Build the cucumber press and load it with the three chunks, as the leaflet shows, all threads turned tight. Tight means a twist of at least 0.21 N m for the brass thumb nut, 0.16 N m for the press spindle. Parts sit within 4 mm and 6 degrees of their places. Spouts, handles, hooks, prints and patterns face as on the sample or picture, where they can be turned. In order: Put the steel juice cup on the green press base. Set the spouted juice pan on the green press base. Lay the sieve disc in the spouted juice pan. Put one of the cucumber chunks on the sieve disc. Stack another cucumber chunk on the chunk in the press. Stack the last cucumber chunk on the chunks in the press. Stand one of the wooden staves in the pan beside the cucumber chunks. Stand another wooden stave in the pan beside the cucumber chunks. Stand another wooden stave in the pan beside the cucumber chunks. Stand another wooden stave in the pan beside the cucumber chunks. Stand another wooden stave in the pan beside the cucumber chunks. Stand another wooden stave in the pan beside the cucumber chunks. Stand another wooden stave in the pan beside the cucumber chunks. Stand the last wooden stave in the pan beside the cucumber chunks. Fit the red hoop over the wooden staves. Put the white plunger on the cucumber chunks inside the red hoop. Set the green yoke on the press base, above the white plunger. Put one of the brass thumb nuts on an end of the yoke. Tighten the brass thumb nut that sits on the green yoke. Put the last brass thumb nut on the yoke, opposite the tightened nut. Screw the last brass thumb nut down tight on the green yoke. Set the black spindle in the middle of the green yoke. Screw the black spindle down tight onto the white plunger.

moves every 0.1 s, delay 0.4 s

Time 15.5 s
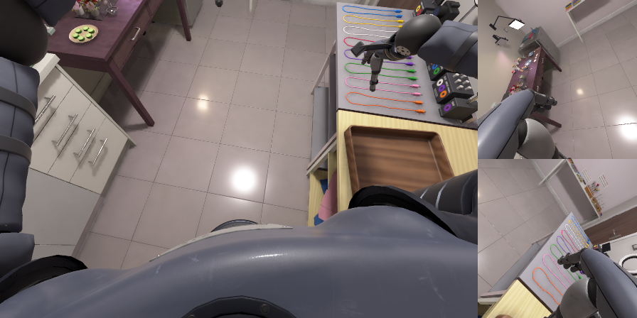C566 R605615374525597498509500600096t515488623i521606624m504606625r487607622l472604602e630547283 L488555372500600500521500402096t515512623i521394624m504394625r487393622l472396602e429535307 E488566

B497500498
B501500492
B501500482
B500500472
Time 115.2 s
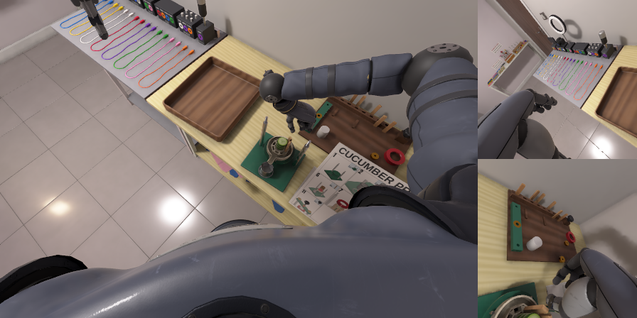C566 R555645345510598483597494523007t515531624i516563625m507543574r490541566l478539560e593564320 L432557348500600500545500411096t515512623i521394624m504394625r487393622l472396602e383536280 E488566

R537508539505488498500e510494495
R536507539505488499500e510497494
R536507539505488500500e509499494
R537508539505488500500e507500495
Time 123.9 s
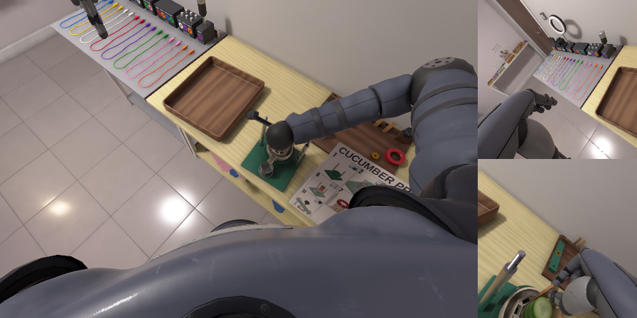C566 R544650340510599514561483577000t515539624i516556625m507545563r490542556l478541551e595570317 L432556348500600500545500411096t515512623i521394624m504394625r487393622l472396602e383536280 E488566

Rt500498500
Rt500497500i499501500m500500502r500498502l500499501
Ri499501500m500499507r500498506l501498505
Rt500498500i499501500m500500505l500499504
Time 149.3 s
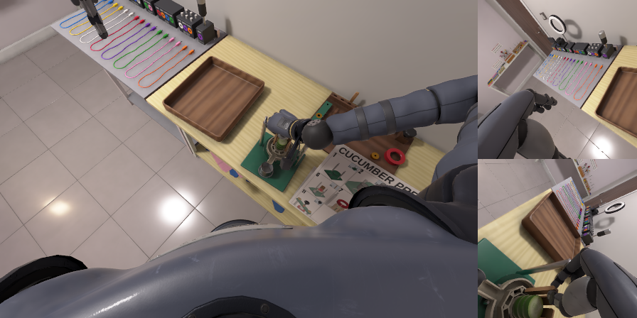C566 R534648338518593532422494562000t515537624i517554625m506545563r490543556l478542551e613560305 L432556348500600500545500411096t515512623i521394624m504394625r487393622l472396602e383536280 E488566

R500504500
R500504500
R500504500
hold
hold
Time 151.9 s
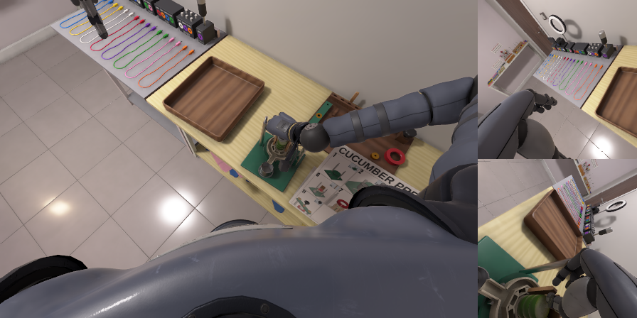C566 R534651338518593532422494562005t515533624i516561625m506544573r490539563l479539558e612562306 L432556348500600500545500411096t515512623i521394624m504394625r487393622l472396602e383536280 E488566

Rr500500501
R500496500
R500489500t500498500i500502500
R501484500500501500500
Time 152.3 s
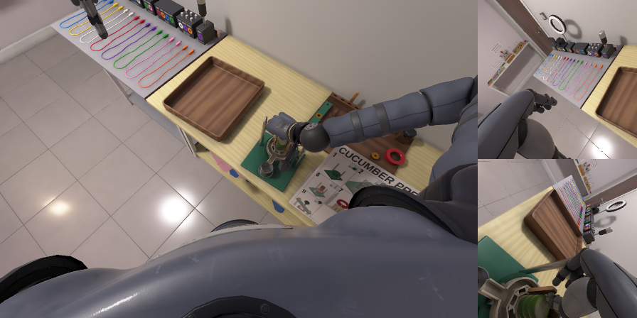C566 R534651338518593532422494562005t515533624i515561625m506544574r490540565l479539559e612562306 L432556348500600500545500411096t515512623i521394624m504394625r487393622l472396602e383536280 E488566

R502484501
R507487505500503501500
R515493510501506502500
R524499515501509503500
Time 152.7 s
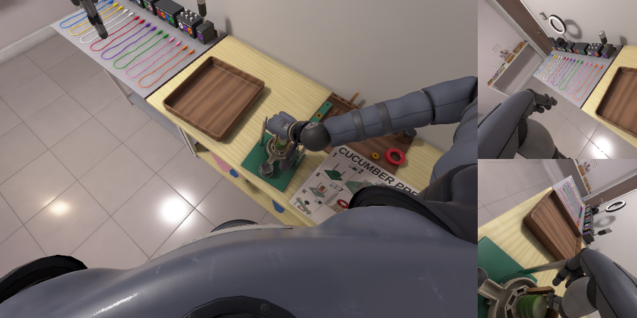C566 R534649338518593532422494562005t515532624i516561625m506544574r490540566l479539560e612561306 L432556348500600500545500411096t515512623i521394624m504394625r487393622l472396602e383536280 E488566

R532503520501512503500
R537505524501514503500t500500501e512496486
R538505525502514504500e509496488
R537505525502514504500
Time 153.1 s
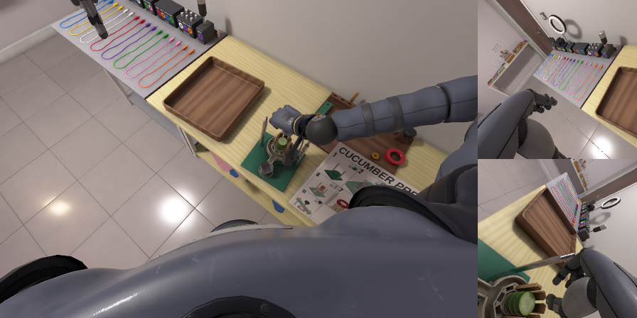C566 R538644340518593531425493566007t515531624i516562625m506544574r490540566l479539560e616558303 L432556348500600500545500411096t515512623i521394624m504394625r487393622l472396602e383536280 E488566

R537506524502515503500
R538506524503515503500
R538505525503515503500
R538506524503515503500
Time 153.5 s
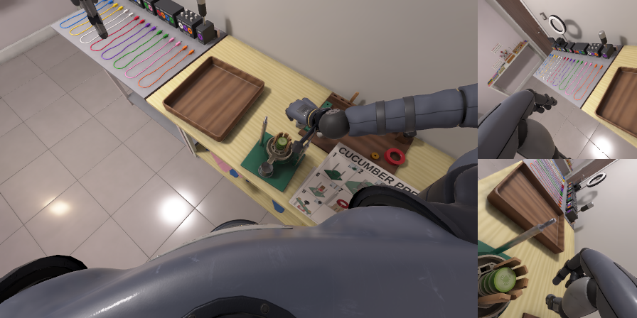C566 R552646350519594529440488579008t515531624i516562625m506544574r490540566l479539560e621557297 L432556348500600500545500411096t515512623i521394624m504394625r487393622l472396602e383536280 E488566

R537506524503514503500
R537505524503514503500e499502501
R537505524503515503500e498501503
R537505525504515502500e496504505
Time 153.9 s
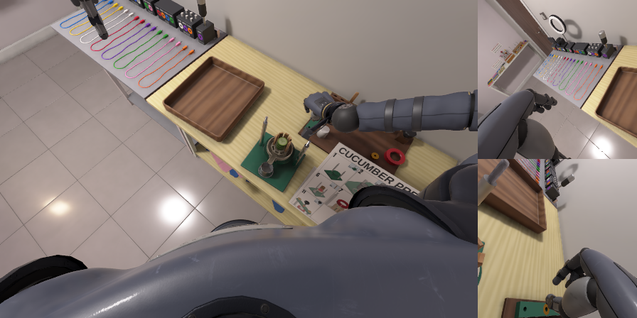C566 R570649362521594528462482590007t515531625i516563625m506544574r490540566l479539560e624558292 L432556348500600500545500411096t515512623i521394624m504394625r487393622l472396602e383536280 E488566

R538506524504514502500e496504505
R537506524504514502500
R537505525504515502500
R537505524504515501500
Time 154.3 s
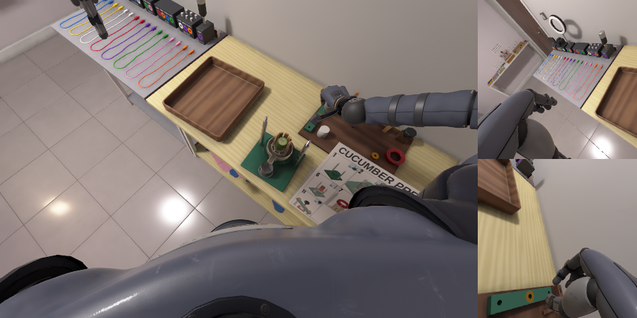C566 R587651372523594527483476596007t515531625i516563625m506544574r490540566l479539560e623559293 L432556348500600500545500411096t515512623i521394624m504394625r487393622l472396602e383536280 E488566

R537506524504515501500
R537505524504515501500
R537506524504514501500e485510515
R535507523504513500500
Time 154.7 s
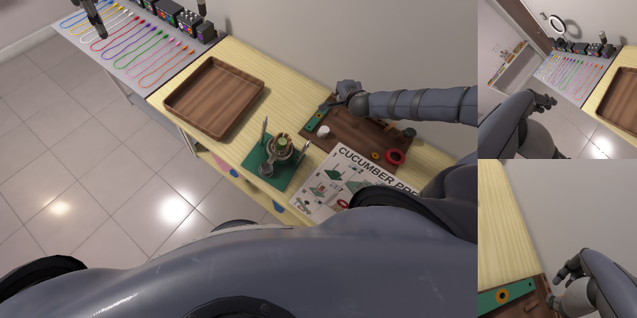C566 R601653381525593527501471596007t515531625i516563625m506544574r490540566l479539560e621561295 L432556348500600500545500411096t515512623i521394624m504394625r487393622l472396602e383536280 E488566

R532509521504513500500
R524511515503510500500
R514511510502506499500
R506509504
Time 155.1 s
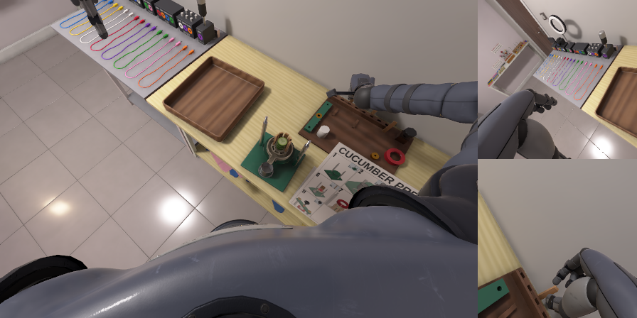C566 R619656393530592527524466591007t515531625i516563625m506544574r490540566l479539560e614566302 L432556348500600501545500411096t515512623i521394624m504394625r487393622l472396602e383536280 E488566

hold
hold
R499500500
R502501502500501500500
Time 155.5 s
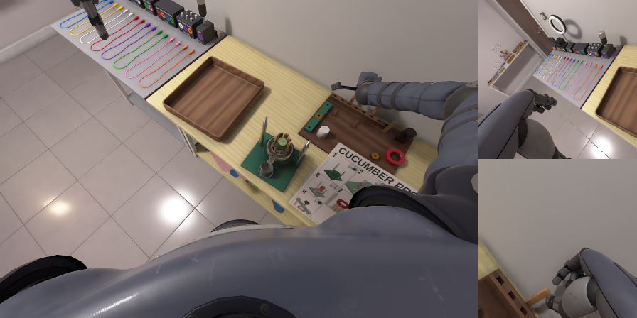C566 R628661398533591526535463586007t515531625i516563625m506544574r490540566l479539560e608573305 L432557348500600500545500411096t515512623i521394624m504394625r487393622l472396602e383536280 E488566

R504504504500502500500
R504508504
R503511502500501500500
R502510500
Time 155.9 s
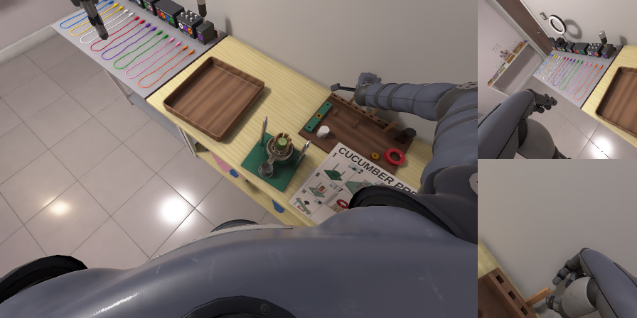C566 R628662399534591526535462586007t515531625i516563625m506544574r490540566l479539560e608573306 L432557348500600500545500411096t515512623i521394624m504394625r487393622l472396602e383536280 E488566

R501508500
hold
hold
hold
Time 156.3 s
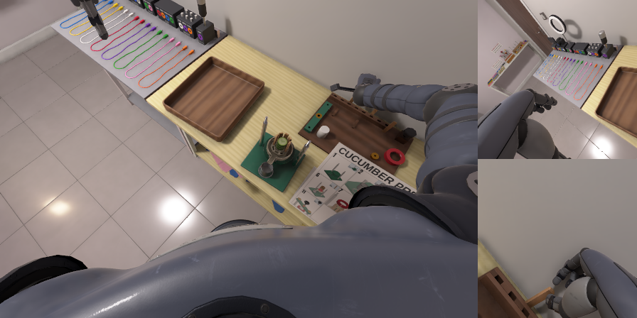C566 R630665400534591525537463585007t515531625i516563625m506544574r490540566l479539560e604577307 L432557348500600500545500411096t515512623i521394624m504394625r487393622l472396602e383536280 E488566

Rt500506500i500496501
hold
Rt500506500i501494500
Rt500505498i501494498
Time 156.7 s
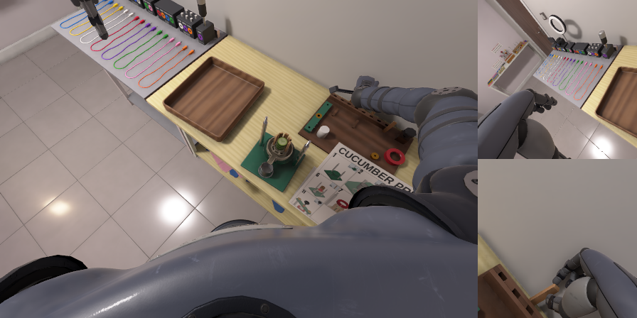C566 R630667400534591525537463585007t515531625i516563625m506544574r490540566l479539560e603579307 L432557348500600500545500411096t515512623i521394624m504394625r487393622l472396602e383536280 E488566

R500498500t500509497i501490497m500499498r500501498l500500498
R500494500t501511496i502489496m500500497r500500497l501500497
R500489499t501511496i502489496m500500497r500500497
R500486499m500500497r500500497l501501497
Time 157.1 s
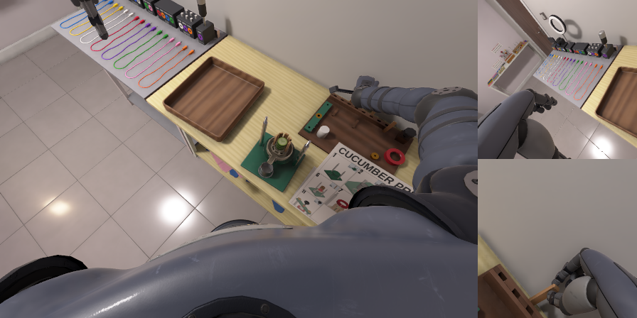C566 R630667400534591525537462585000t515537625i516557626m506544574r490540566l479539560e603579307 L432557348500600500545500411096t515512623i521394624m504394625r487393622l472396602e383536280 E488566

R500486500m500500497r500500497
R500488500m500500497r500500497l500500498
R500492500m500500497r500500497l500500498e504491501
hold
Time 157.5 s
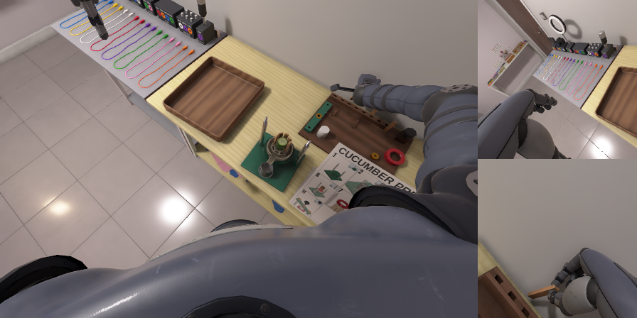C566 R630664400534591525537462585000t515538624i517555625m506544571r490540563l479539557e605576307 L432557348500600500545500411096t515512623i521394624m504394625r487393622l472396602e383536280 E488566

R499499500t502511497m500500497r500501498l500501498
hold
Rm500500497r499501498l500501498
R500496500
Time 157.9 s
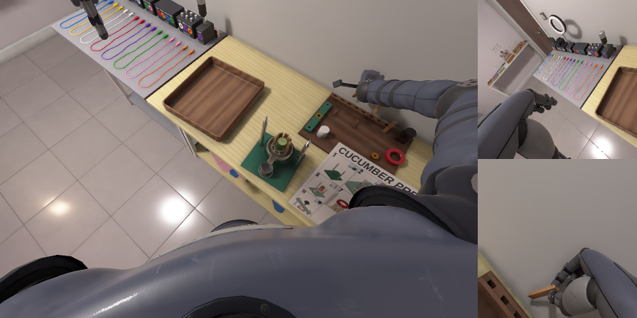C566 R630659400534591525537462585000t515538624i516555625m507544567r491540559l479540554e608572306 L432556348500600500545500411096t515512623i521394624m504394625r487393622l472396602e383536280 E488566

R500489500
R500477500t501510497i501491497m500501499r500502499l500501499
R501464500
R498454498
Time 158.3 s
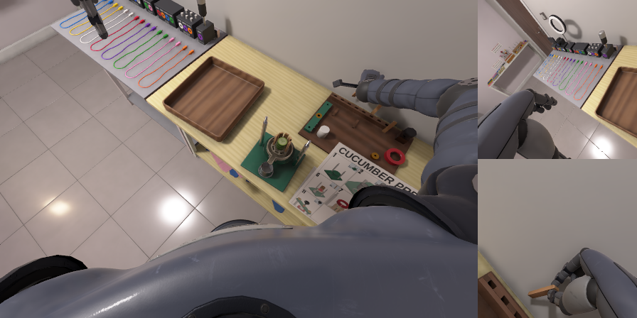C566 R630659400534591525537463585000t515538624i516555625m507544564r490541557l478541552e608572306 L432556348500600500545500411096t515512623i521394624m504394625r487393622l472396602e383536280 E488566

R494449494t501508497i501491497
R485452486499500501500i501492497e522471480
R474462478498500501500t501506498i501493498l500500501e518476482
R465476471497500501500m500500501r500500501
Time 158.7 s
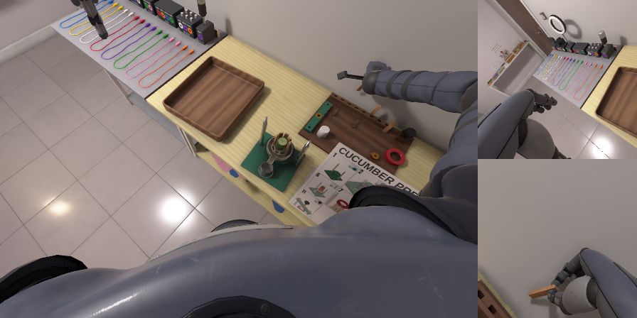C566 R630645400534591525537462585000t515539624i516556625m507545563r490543556l478542551e615563302 L432556348500600500545500411096t515512623i521394624m504394625r487393622l472396602e383536280 E488566

R460490466496500502500t502509497i502491497
R458497464496500502500
R456500463496499501500t501508497i501492497r500500499
R456501463496499501500t501507498i500493498
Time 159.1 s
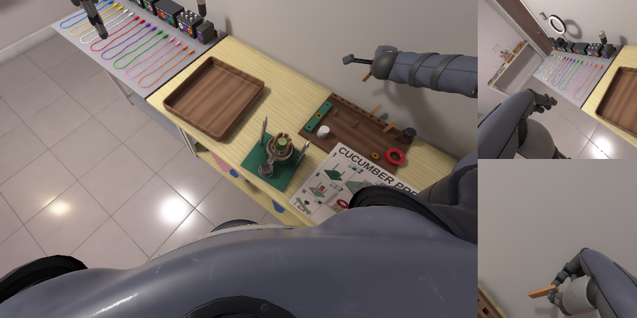C566 R620628391533591523538464586000t515538624i516556626m507545563r490543556l478542551e623553294 L432556348500600500545500411096t515512623i521394624m504394625r487393622l472396602e383536280 E488566

R456502463496498502500
R456502463496498502500t501510497i501491497m500500499e498498504
R457501463496497501500t501509497i501492497l501500499
R456501463496496501500t501507498i501494498l501500500
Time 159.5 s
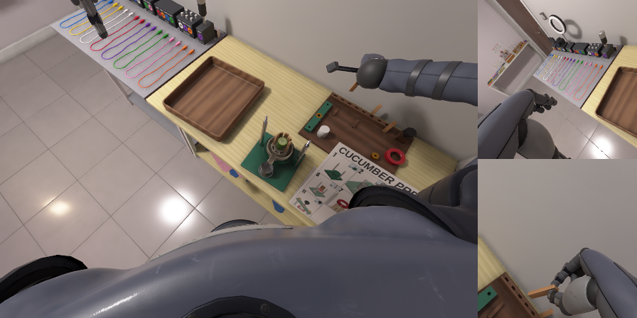C566 R601627376531593519537470588000t515538624i516556625m507545563r490543556l478542551e625552291 L432556348500600500545500411096t515512623i521394624m504394625r487393622l472396602e383536280 E488566

R456502463496495501500t501505498i501495498m500500501r500500501
R456501463496494501500m500499502l500499501
R457501463496493501500r500500502l500499501
R457501463496491501500t501509497i501492497e487506517
